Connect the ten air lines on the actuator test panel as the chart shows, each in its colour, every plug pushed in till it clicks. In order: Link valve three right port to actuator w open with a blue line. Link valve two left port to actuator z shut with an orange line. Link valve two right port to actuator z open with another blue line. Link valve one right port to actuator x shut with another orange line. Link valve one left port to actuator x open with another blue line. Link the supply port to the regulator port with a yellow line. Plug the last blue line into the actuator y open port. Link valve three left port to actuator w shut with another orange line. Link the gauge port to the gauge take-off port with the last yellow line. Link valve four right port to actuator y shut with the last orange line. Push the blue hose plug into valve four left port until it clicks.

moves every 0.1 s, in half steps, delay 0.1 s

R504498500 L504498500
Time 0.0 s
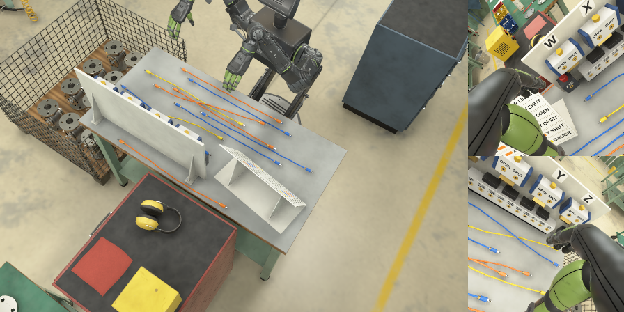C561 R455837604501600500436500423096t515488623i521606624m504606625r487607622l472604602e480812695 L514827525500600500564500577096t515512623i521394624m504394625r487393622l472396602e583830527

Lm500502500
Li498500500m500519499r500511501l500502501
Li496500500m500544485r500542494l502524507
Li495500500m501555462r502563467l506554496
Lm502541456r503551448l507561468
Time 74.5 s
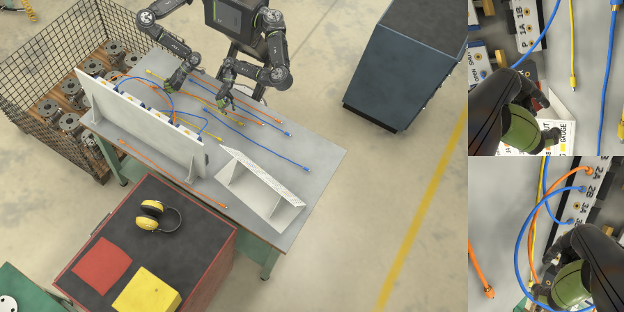C561 R428912581420556522490524403018t514524624i515569625m507544574r490540566l479539560e408844623 L513904538546564439584491553018t515476625i515430626m506457574r490460566l479461560e567840538

R543522562488532499500e534530474 L604518496496464506500
R540520564488532499500e551486449 L606520498498464506500
R538516566486532499500e558458439 L606522498496466506500
R536514568486534499500e559466445 L604524500496472506500e588512537
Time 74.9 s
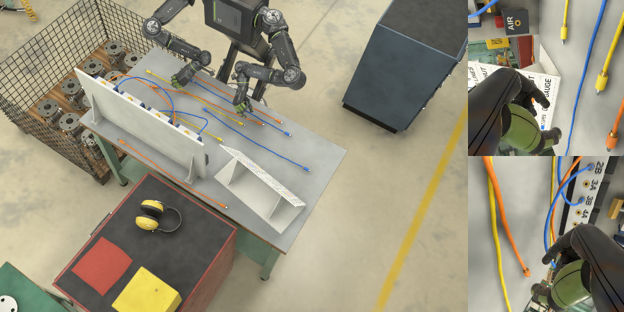C561 R438918595427559535468515407018t514524624i515569625m507544574r490540566l479539560e415849617 L536909537558565451567496574018t515476625i515430626m506457574r490460566l479461560e583843542

R532512570488534499500e555482457 L602526506498480504500e603518554
R528510572488532499500e546492469 L597532514500488502500e604520566
R524508573488532499500e537500478 L595536519500494502500e592508569
R518510571490530499500e527508485 L583536525e573500562
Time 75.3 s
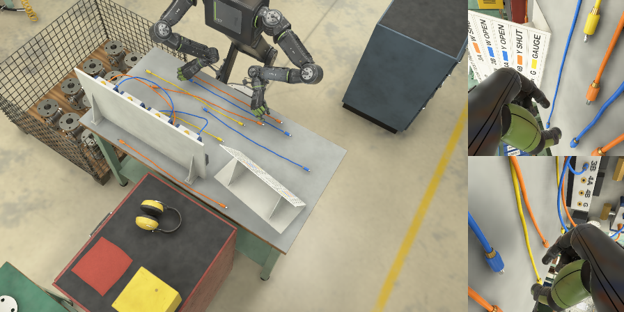C561 R445921610437563544447505416018t514524624i515569625m507544574r490540566l479539560e427845608 L559915539563567460554500584018t515476625i515430626m506457574r490460566l479461560e604847553

R510512563492524500500e516514495 L565534528498500500500e550498541
R503510546494518500500e506514498 L543526524e525500523
R500506528 L523516517e511502513
R499504514498504498500 L509508511e510502509
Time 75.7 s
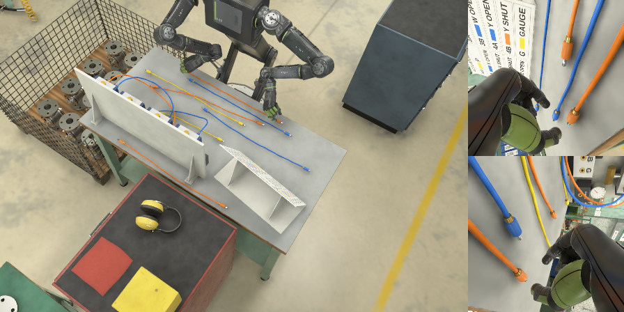C561 R448923623445567550432500426018t514524624i515569625m507544574r490540566l479539560e431848606 L573923544563567460554500584018t515476625i515430626m506457574r490460566l479461560e615847562

R498500506 Le506500504
hold
hold
hold
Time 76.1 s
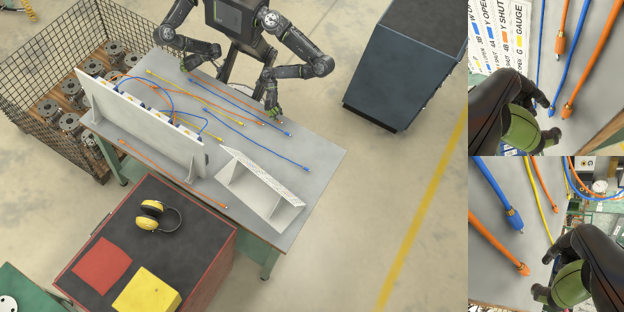C561 R448924625446568551431500427018t514524624i515569625m507544574r490540566l479539560e430848607 L575924545563567460554500584018t515476625i515430626m506457574r490460566l479461560e616847564

hold
hold
R498500504 L496496504
R496500504 L494496504
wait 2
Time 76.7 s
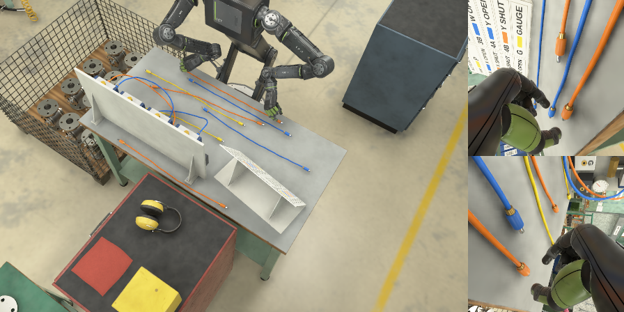C561 R448924625446568551431500428018t514524624i515569625m507544574r490540566l479539560e430848607 L574924545563567460554500584018t515476625i515430626m506457574r490460566l479461560e616848563

hold
R502506502 L500506500
R502516502500498500500 L500514498500502500500
R500520502e504522504 L500518498
R500522502e498526508 L500520498
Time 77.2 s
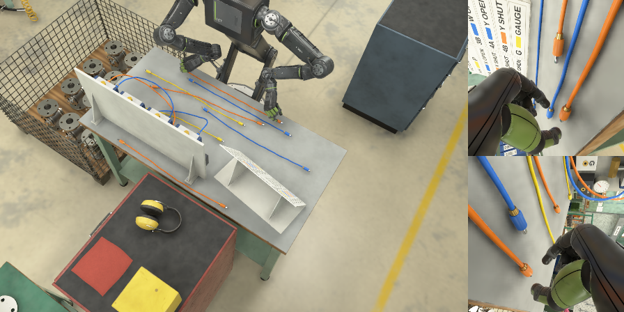C561 R448926625446567551432500427018t514524624i515569625m507544574r490540566l479539560e431849607 L574925544563567460554500584018t515476625i515430626m506457574r490460566l479461560e615848563

R500520502 L500520500
R500520502 L500518502
R500514502 L500514502
R500510502 L500510502
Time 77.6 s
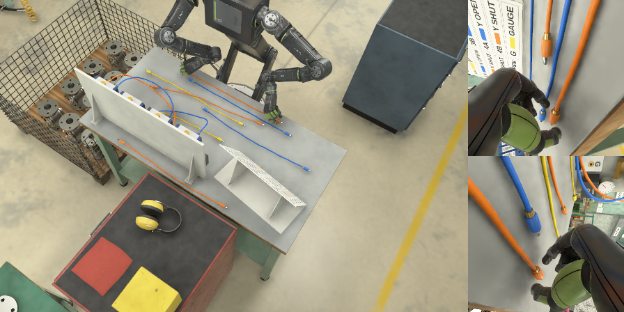C561 R448930625446567551432500427018t514524624i515569625m507544574r490540566l479539560e431854608 L574930544563567459554500584018t515476625i515430626m506457574r490460566l479461560e613851562

hold
Re498508504 Li500501500
R500500504500500500500t501503500i500498500 Lt501495500i500506500
Rt502508499i501494499m500500498r500500498l500500498
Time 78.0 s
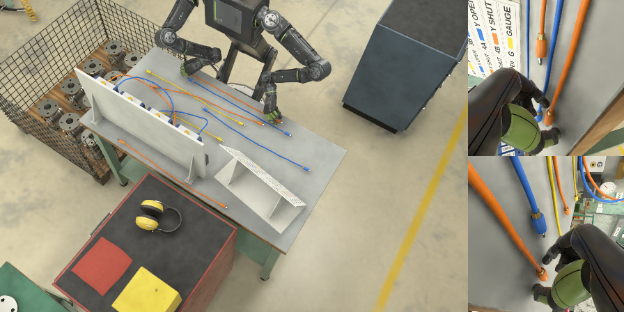C561 R448932624446567550432500427018t514524624i515569625m507544574r490540566l479539560e431855608 L574932544563567459554500584018t514476624i515430625m506457574r490460566l479461560e613851561

Rt502512498i501489498m500500497r500500497l501500497 Lt501495500i501507500
Rt502511498m500500497 Lt501495500i501507500
Rt501508498i501492498m500500497r500500497l501501497 Lt501495500i501507500
Rt501506499i501494499m500500497r500500497 Lt501495500i501508500
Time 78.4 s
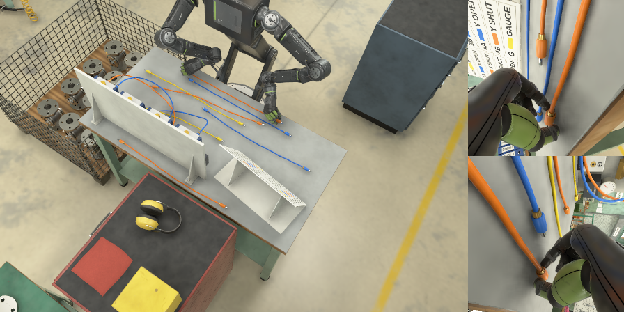C561 R448932625446567551432500427004t515533623i516561624m507544572r490540563l479539557e430856609 L574931544562567459554501584010t514471625i515435626m506457574r490460566l479461560e613851561

Rm500500497l501501498 Lt500495500i501509499
Rt501506499i501494499m500500497r500501497l500500498 Lt500495500i501509499
Rt501507498i501493498m500500497l500500498 Lt500498499i501506498
Ri501492498m500500497r500501497l500500498 Lt501494498i502510497r500500499l500500499
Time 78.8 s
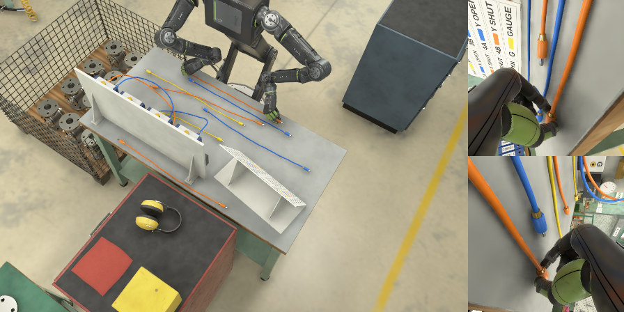C561 R448932625446567551432500427003t515534623i516561624m507544568r490541560l479540554e430856609 L574931544562567459554501584003t515467625i515440627m506457574r490460566l479461560e613851561

Rm500500497r500501497l500501498 Lt501490496i502514495m500500497r500500497l501500497
Rm500500497 Lt501487496i502515495
Rt501507498m499501498r500501498l500501499 Lm500500497r500500497l501499497
Lm500500497r500500497l501499497
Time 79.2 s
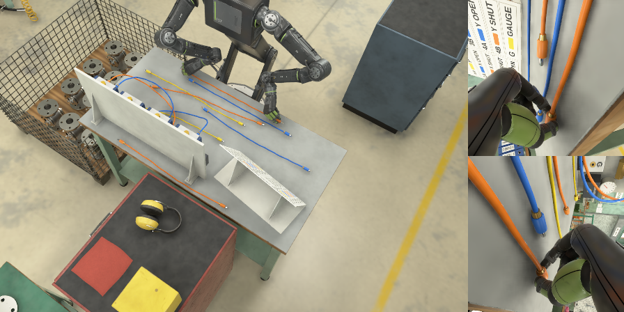C561 R448932625446567551432500427002t515535623i516560624m507544564r490542557l478541552e430856609 L574931544562567459554501584002t515466624i516441626m506457572r490460564l479461557e613851561

Lm500500497
Lm500500497r500500497l500500498
hold
R498500502t502510497i502490497r500501500 Lt502486496i503517494m500500497r500499497l500500498
R496498498t503515495i503485494 L498494502t502481493i504522491m500500497l500499498
